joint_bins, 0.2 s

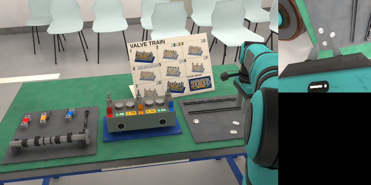R joints 17 -7 113 1 74 67, 549 -147 903, 0 1 -100, 99 11 0, 39. Camera -269 224 1500, 85 3 -53, 0 -100 -5

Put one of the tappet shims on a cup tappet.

139 134 137 128 113 117 91
